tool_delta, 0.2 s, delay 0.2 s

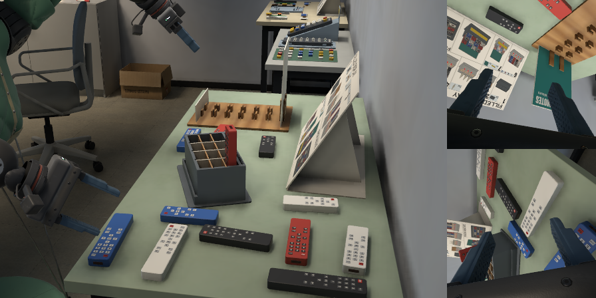R -220 484 848, 79 56 23, -46 81 -37, 68. L -87 312 1463, 64 76 13, -20 0 98, 68. Base. Camera 617, 0 39 92, 100 0 0

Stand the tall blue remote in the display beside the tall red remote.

R498531503465486544500 B500500500
